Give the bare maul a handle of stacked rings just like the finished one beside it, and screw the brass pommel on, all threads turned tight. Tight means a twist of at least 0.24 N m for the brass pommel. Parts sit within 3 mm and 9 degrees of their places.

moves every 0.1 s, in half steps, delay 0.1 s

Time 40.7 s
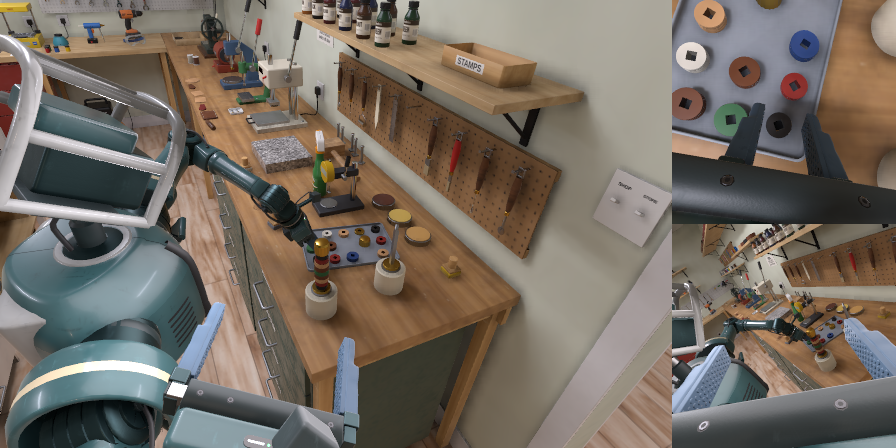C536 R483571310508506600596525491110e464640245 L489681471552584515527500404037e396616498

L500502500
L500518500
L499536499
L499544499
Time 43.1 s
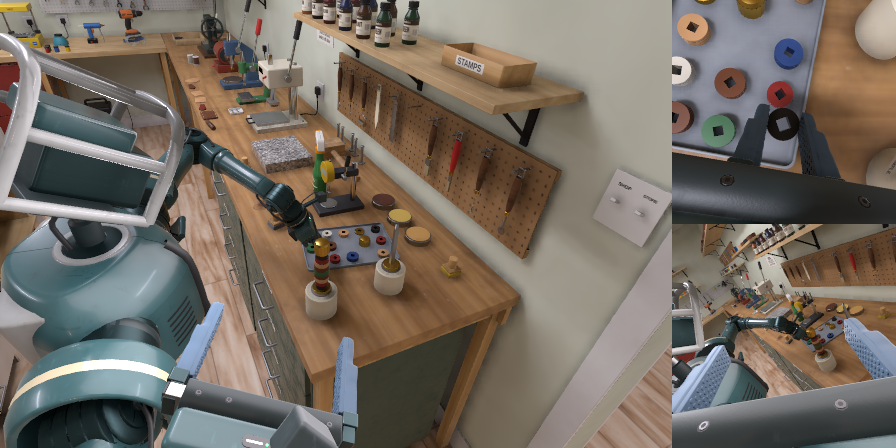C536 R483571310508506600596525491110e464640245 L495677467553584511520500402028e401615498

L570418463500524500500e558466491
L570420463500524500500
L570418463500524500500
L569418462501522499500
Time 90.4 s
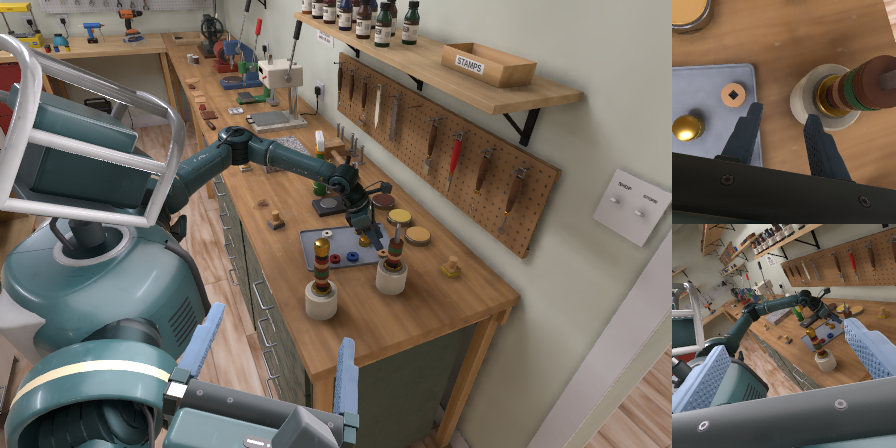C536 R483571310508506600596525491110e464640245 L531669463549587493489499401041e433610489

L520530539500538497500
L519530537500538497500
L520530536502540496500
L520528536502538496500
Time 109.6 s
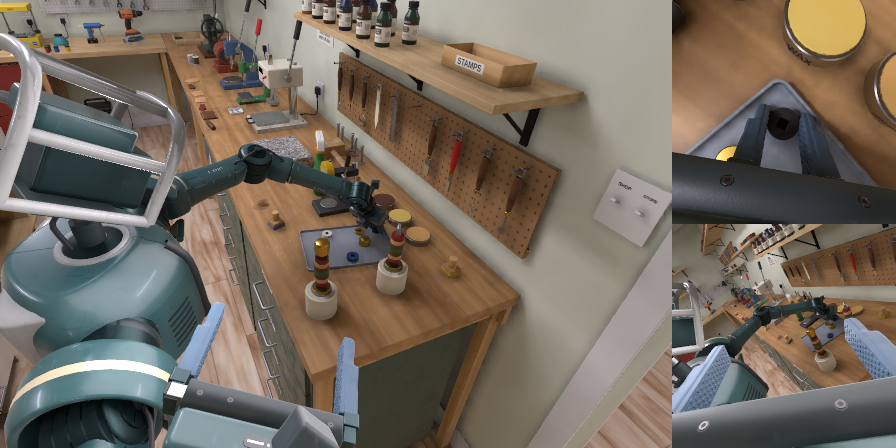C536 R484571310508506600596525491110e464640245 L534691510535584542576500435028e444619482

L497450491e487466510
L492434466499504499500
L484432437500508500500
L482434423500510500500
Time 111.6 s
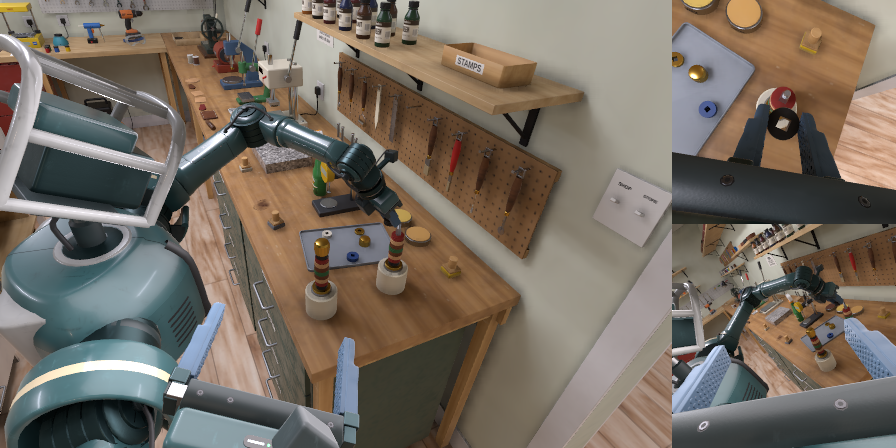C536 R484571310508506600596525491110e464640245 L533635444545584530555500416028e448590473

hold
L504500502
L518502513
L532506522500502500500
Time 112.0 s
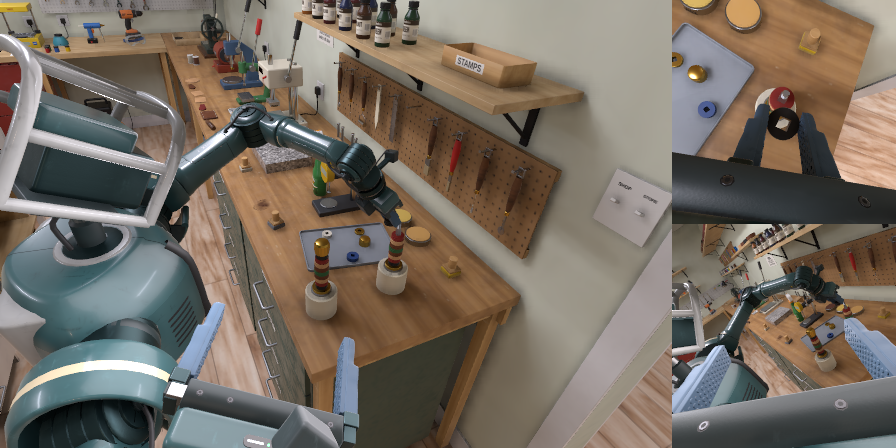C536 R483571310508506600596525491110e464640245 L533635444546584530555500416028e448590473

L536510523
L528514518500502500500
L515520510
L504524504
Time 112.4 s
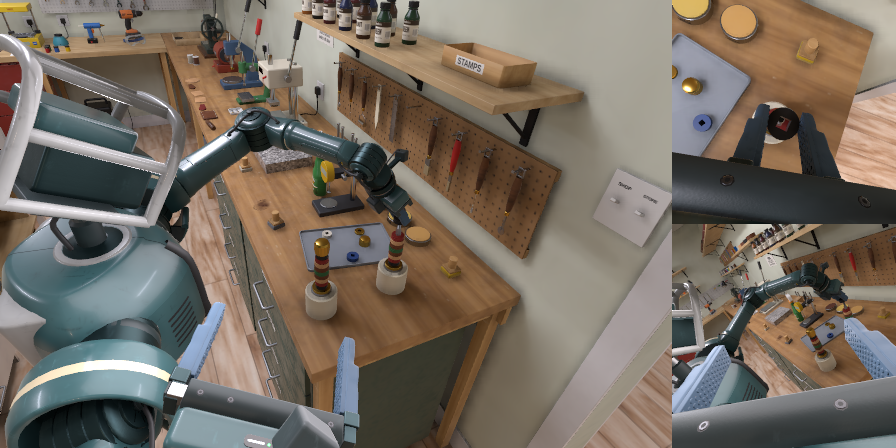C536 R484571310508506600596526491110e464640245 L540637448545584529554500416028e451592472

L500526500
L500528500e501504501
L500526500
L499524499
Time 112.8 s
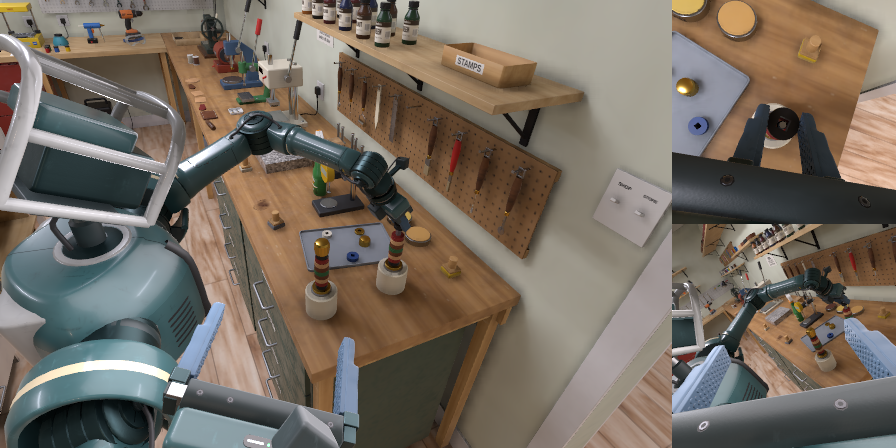C536 R484571310508506600596525491110e464640245 L540643449546584529554500416028e451594472

L500522500
L501516501500500500511
L501508501
hold
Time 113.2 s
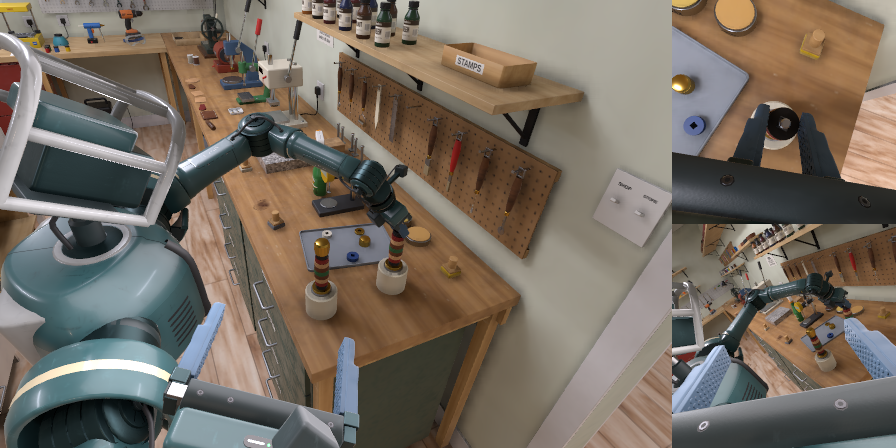C536 R484571310508506600596526491110e464640245 L540647448546584529554500416030e452595473

L500500500
hold
hold
hold
L479490490
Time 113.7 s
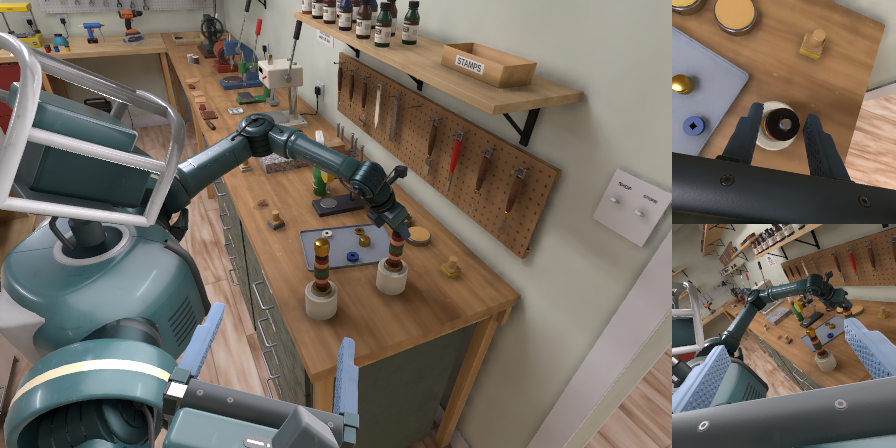C536 R484571310508506600596525491110e464640245 L540647448546584529554500416039e452595473

L458482488500498500500
L443488519500492500500
L445506558499484501500
L457528585499480501500
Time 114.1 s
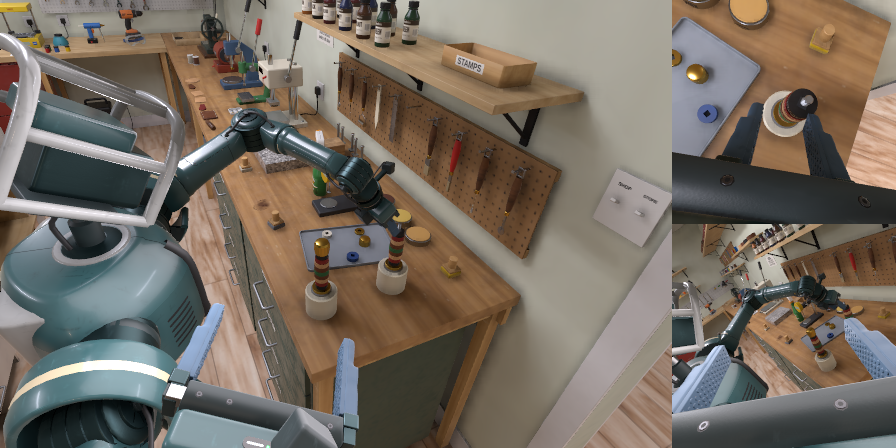C536 R483571310508506600596525491110e464640245 L531645450545584531557500418039e447594476

L471546591499480501500
L481558590499480501500e470524526
L487560590499480501500
L488560592499480501500
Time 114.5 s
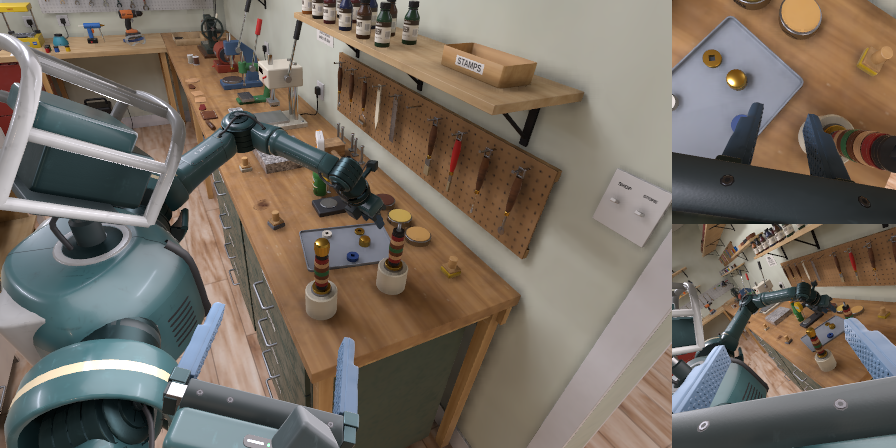C536 R483571310508506600596525491110e464640245 L525655469539585536568500427039e439598484

L490560590499480501500
L490562587500482500500
L490560587500482500500
L488560589500480500500e493524507
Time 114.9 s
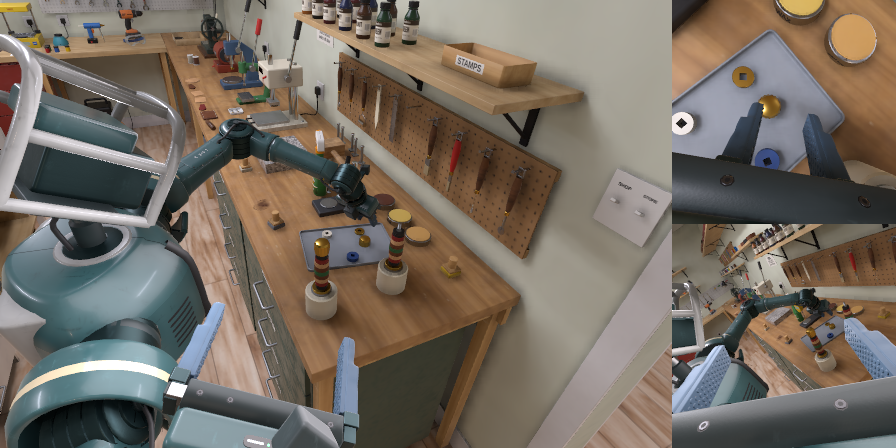C536 R484571310508506600596525491110e464640245 L523668488533585541578500437039e435605488

L488558586500480500500e500520503
L491550572500484500500
L493538554499490501500
L497518528500494500500
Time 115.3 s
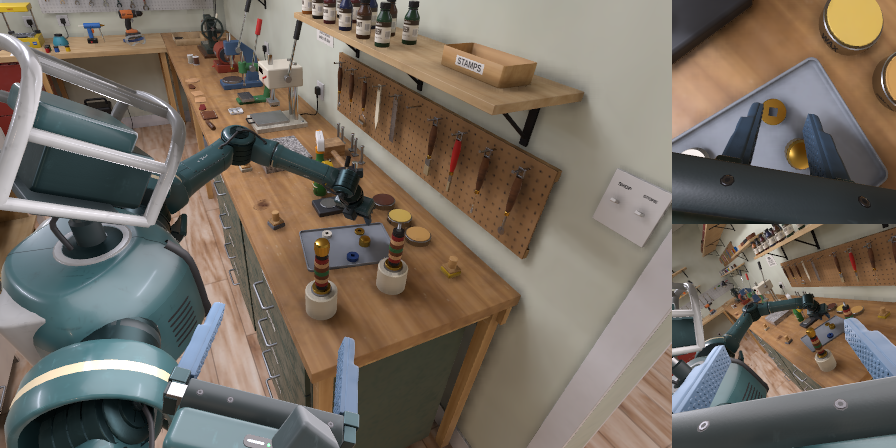C536 R484571310508506600596525491110e464640245 L521679505527585544585500448039e434610489

hold
hold
hold
L504520499
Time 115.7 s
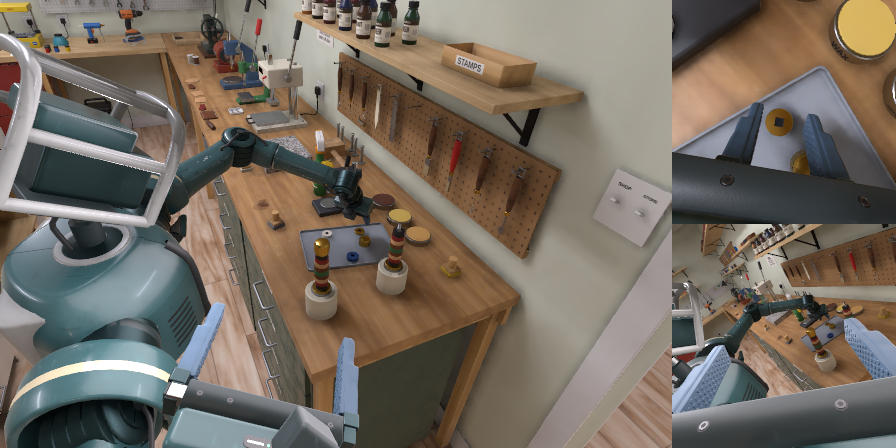C536 R484571310508506600596525491110e464640245 L520681507526585545586500449039e434611489

L506538497
L503546497
L503540500
L500530500
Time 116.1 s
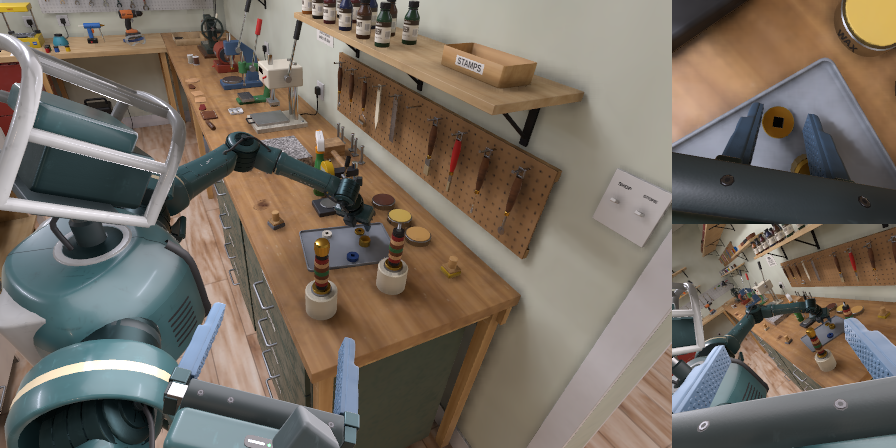C536 R484571310508506600596526491110e464640245 L521688507526585545586500449039e436614488

L500516500
L500506500
hold
hold
L500502500500500500488
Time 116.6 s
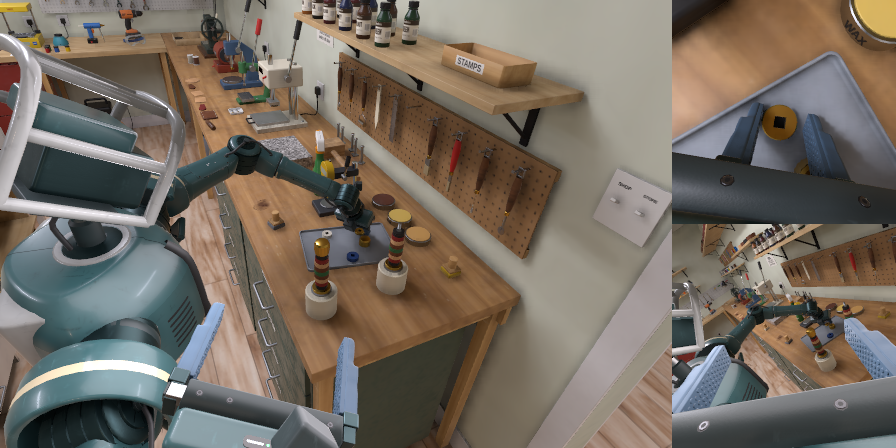C536 R483571310508506600596525491110e464640245 L521691507527585545586500449039e437616487

hold
hold
hold
hold
L500502500499500501494
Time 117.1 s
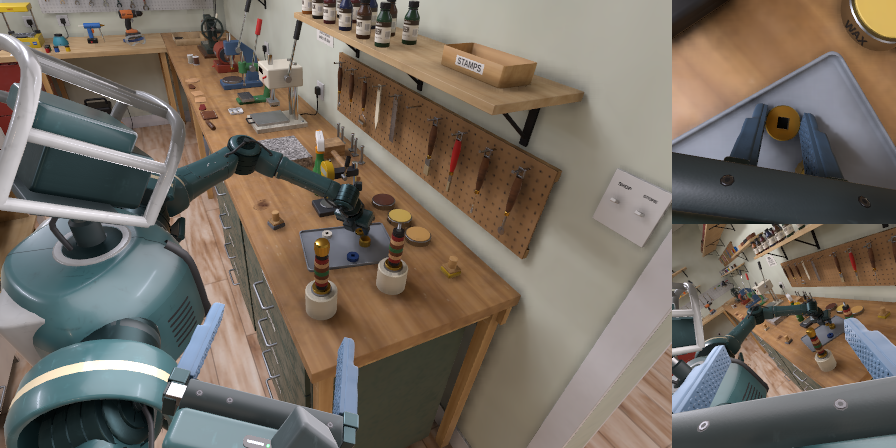C536 R483571310508506600596525491110e464640245 L521691507526585545586500449032e437616487

hold
L500502500500500500500
hold
hold
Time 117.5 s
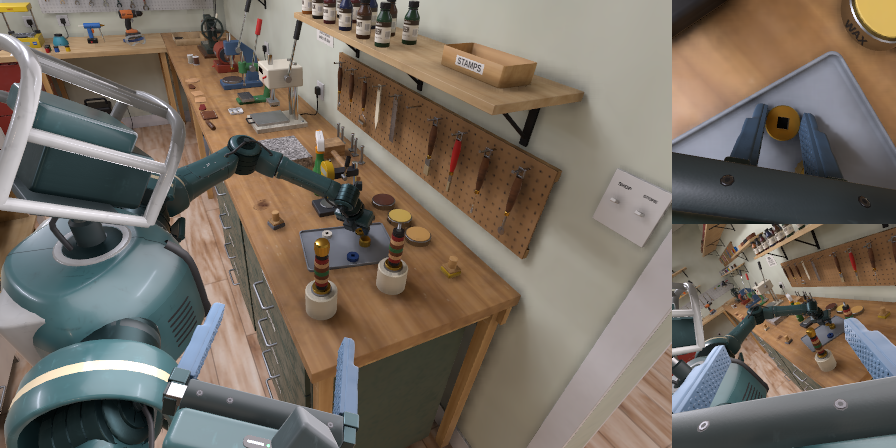C536 R483571310508506600596525491110e464640245 L521691507526585545586500449031e437616487

L500474497500502500500
L502446490500504500500
L504426463500514500500
L504426432500522500500
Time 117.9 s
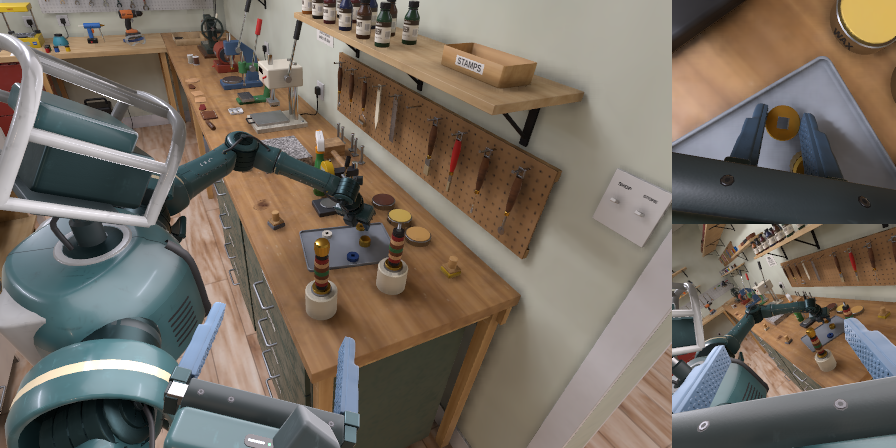C536 R484571310508506600596525491110e464640245 L521684505527585544585500447031e435614488

L507426415500528500500e489460503
L508428412500530500500
L509432411499532501500
L506432411499532501500
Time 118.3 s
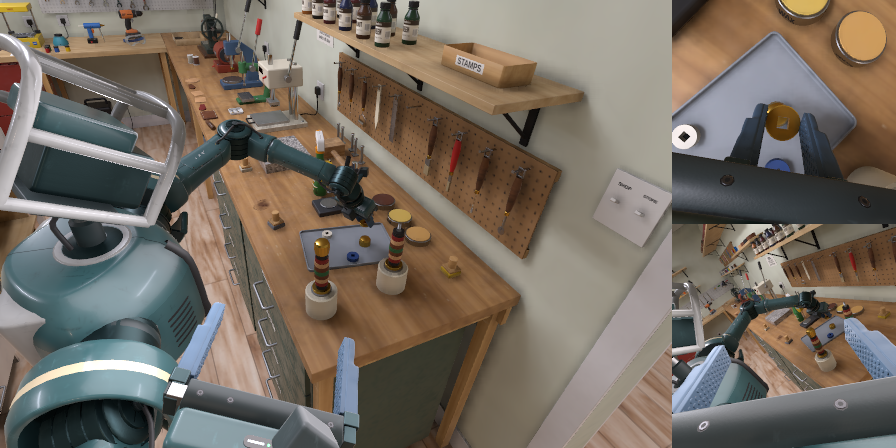C536 R484571310508506600596525491110e464640245 L523669488536585538572500431031e433606489

L508432410500532500500
L509430408500530500500
L512430411500530500500e519464482
L515430411500532500500
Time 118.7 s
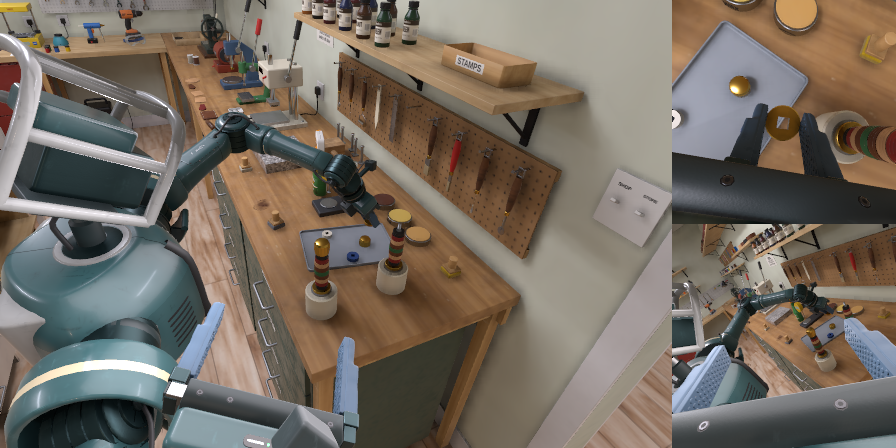C536 R483571310508506600596525491110e464640245 L525654468543586528555500416031e433600488

L520430411500532500500
L524434416500530500500
L528444431500526500500
L527460450500520500500
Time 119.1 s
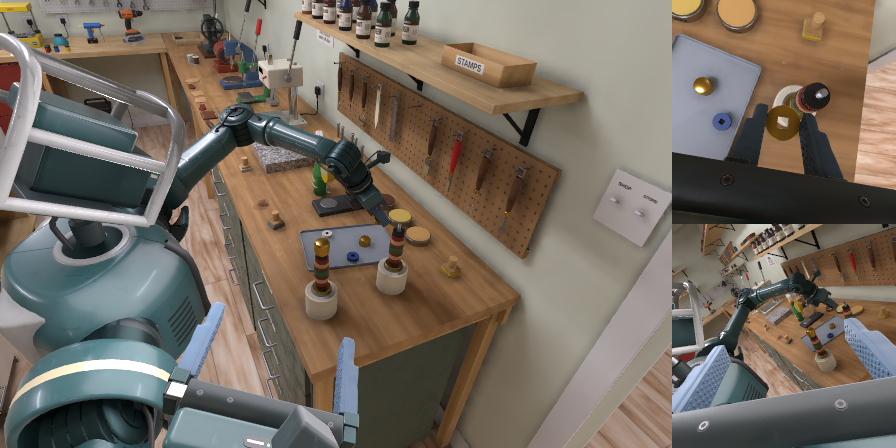C536 R484571310508506600596525491110e464640245 L529639450549585518534500406031e439594483

L516478473500510500500
L506492492500504500500
hold
hold
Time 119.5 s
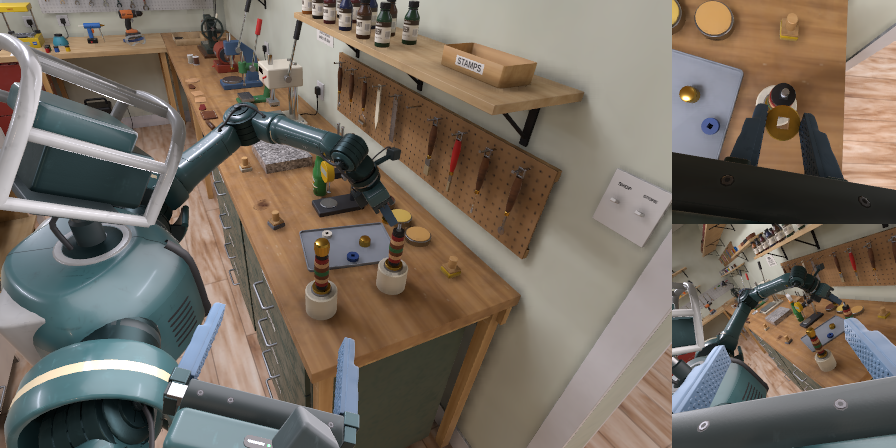C536 R484571310508506600596525491110e464640245 L532635445550586515527501404031e442591479

hold
hold
L518502507
L535506513
L539510512
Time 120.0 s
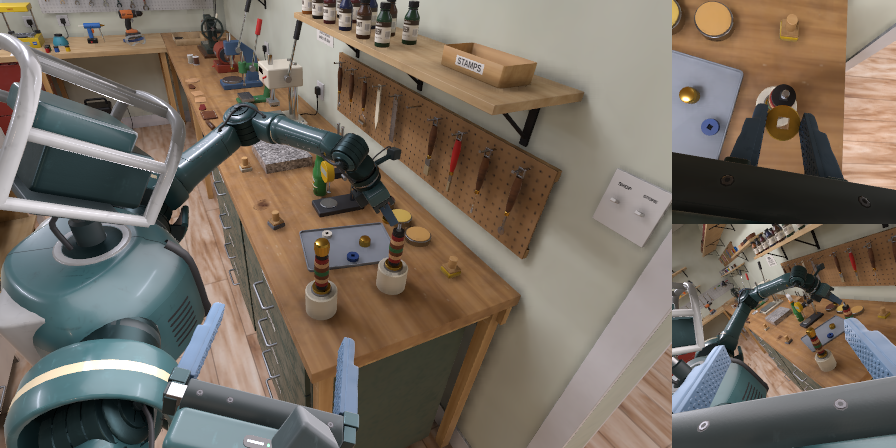C536 R483571310508506600596525491110e464640245 L533636446550586515528500404031e443592479

L532514508
L518516505
L506522503
L501524501e499504501
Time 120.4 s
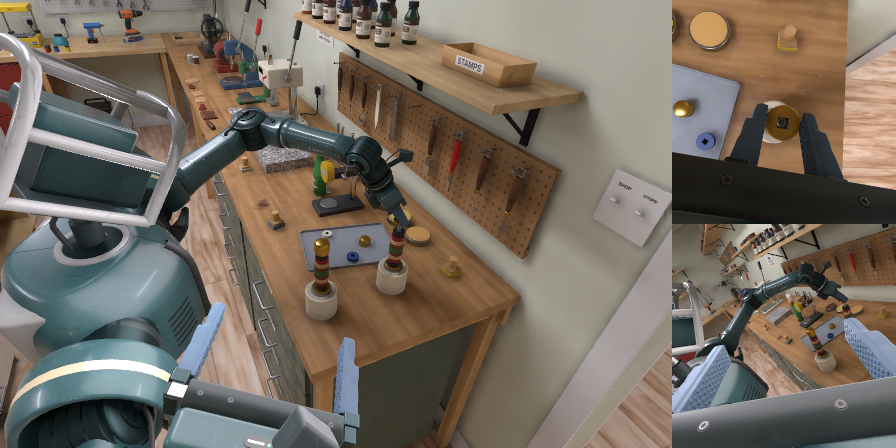C536 R484571310508506600596525491110e464640245 L540639448549586515528501404031e447594477

L500524500e499504501
L499520499e501506501
L500516500500500500512e500506503
L500510500
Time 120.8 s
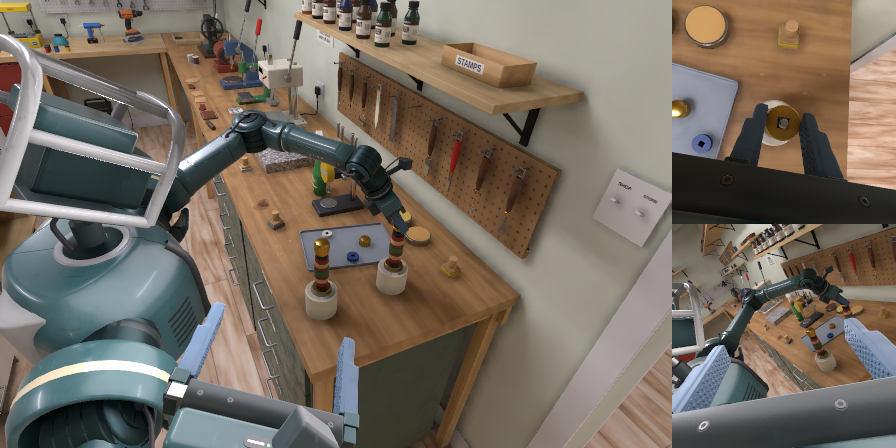C536 R484571310508506600596525491110e464640245 L540644448550586515528501404031e447595477

hold
hold
hold
hold
R508518520497500500488 L492496497
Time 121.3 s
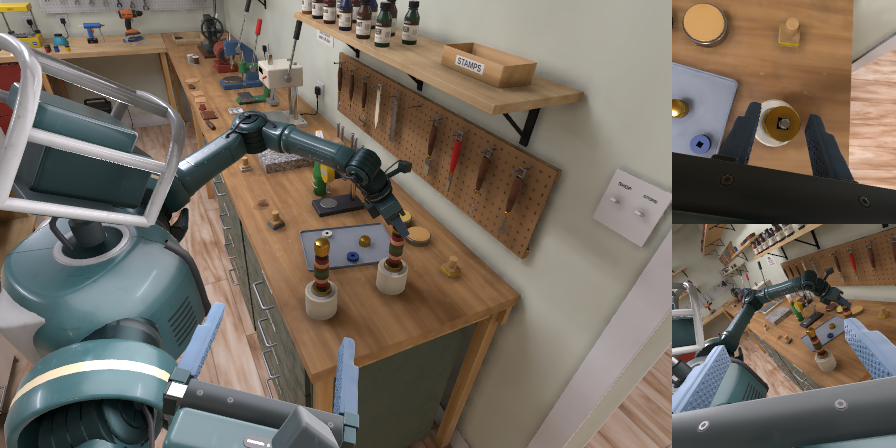C536 R484571310508506600596525491110e464640245 L540645448550585515528501404043e447595477

R517538544496502498500 L482492495
R527558566494502497500 L468486498499498501500
R531568576492504497500 L459486501497496503500
R534574581490504498500 L459490512494492506500
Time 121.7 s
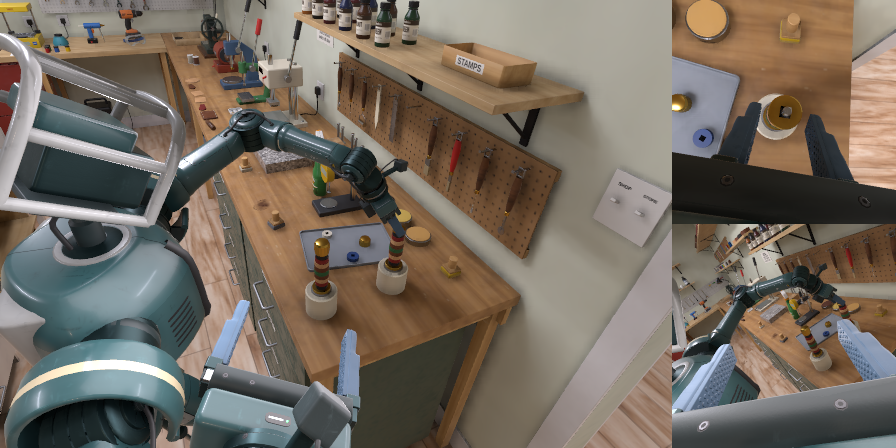C536 R487578318508509599596524490098e464644247 L536643447549586515528500404043e445595479

R535576583490504498500 L464500526494486508500
R535576583490504496500 L472512535493484510500
R535574580490504496500 L484522535493484510500
R535574580492504497500 L489528535493484510500
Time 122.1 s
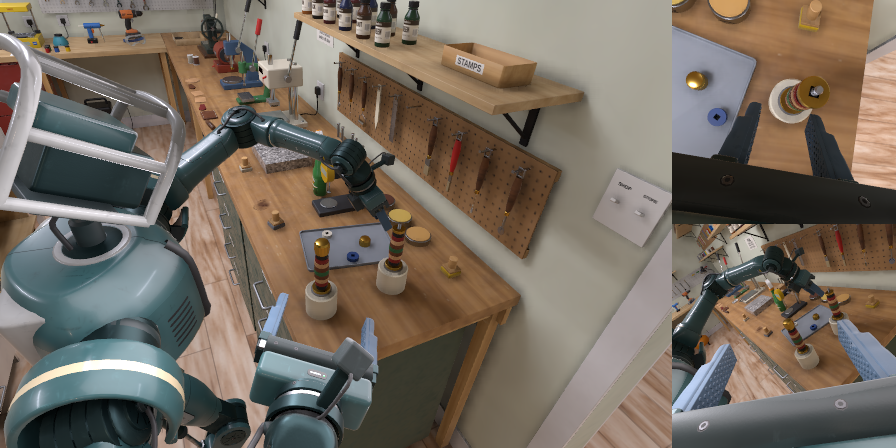C536 R494594336511515598597521486098e464647248 L529643452544589515536498407043e440595482

R536576581492504497500 L492530535493482510500
R536578581489504497500 L492532535493482510500
R536576581489506497500 L494532534493484510500
R536576581490506496500 L495534535493484510500
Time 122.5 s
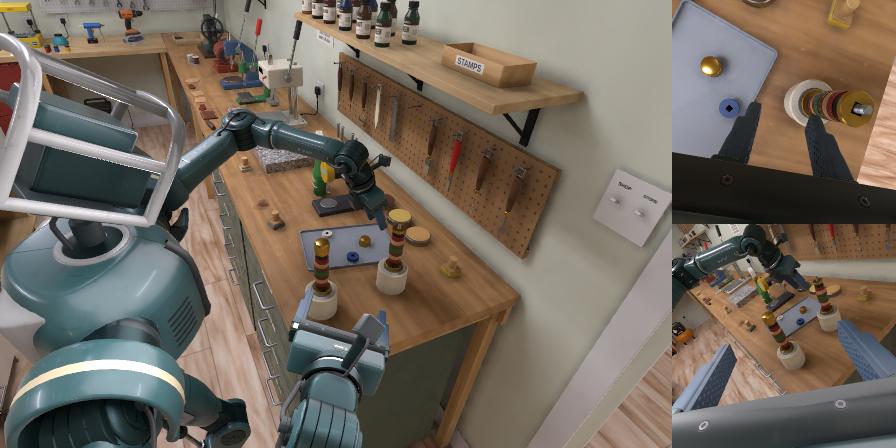C536 R501609353513521597597518483098e467646249 L527649459536592515548496412043e439597484

R536574581492504497500 L496532534493484510500
R536576581490504498500 L496534534493484510500
R535576580489504497500 L496534534493484510500e504508499
R536578581490504496500 L496534534493482510500
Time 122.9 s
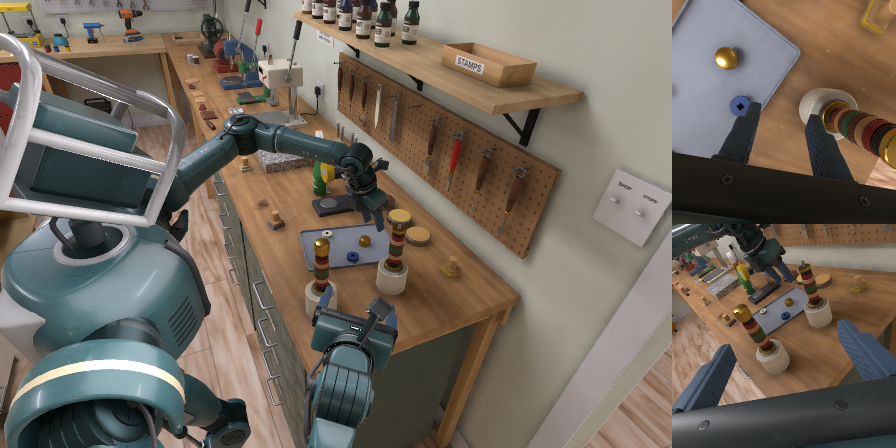C536 R508624371516527595597515479098e476650259 L525656467527595513558495419043e440601484

R536576581490504496500 L498534532491482508500
R536576581490506498500 L496536534493484510500
R536576581490506498500 L496534534493484510500
R536576581490504496500 L498534532493484510500
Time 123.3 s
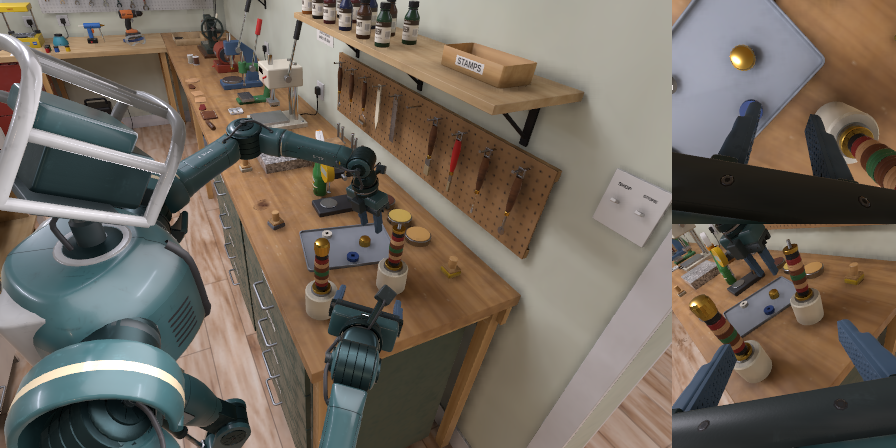C536 R515640388519533592596511476098e483659275 L525664474519598511568495427043e441603484

R536574581490504496500 L498534532493484510500
R536576581489504497500 L498534532493484510500
R536576581490504498500 L496534534494484508500
R538576580492504497500 L498534532494484508500
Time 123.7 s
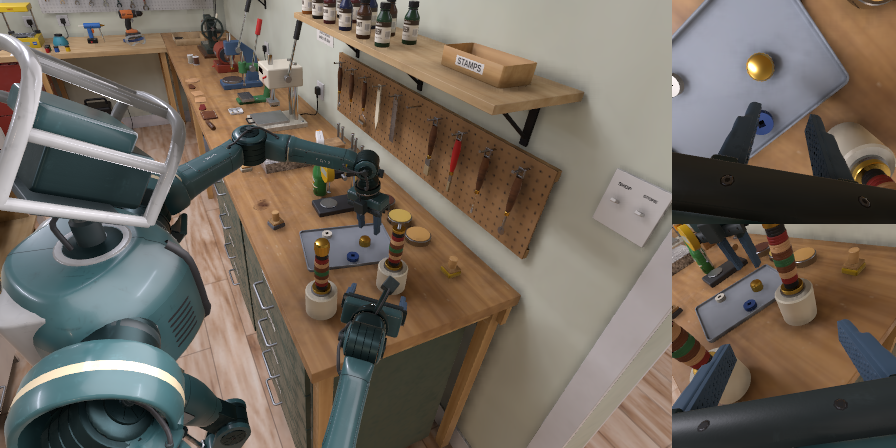C536 R522655406522538590596507473098e486664291 L524671481510599507577497436043e444607482

R536576579490506496500 L498534532491482508500
R538576580490506496500 L498530530491484508500
R538572577492504497500 L498528527494486508500
R533562563492504497500 L498522521497490506500
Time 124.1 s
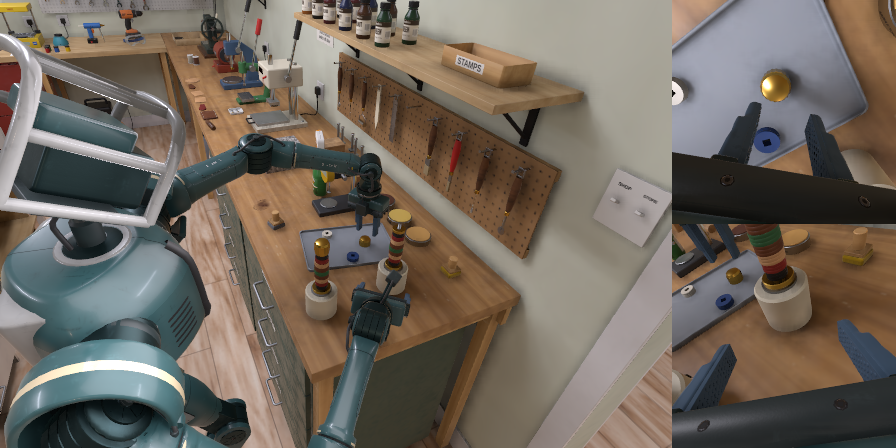C536 R529671423526543586595503470098e487667308 L523678488503600502584498446043e447612480

R524548549493504498500 L500514514497494503500
R514526526 L498506507499496501500
R507508507
hold
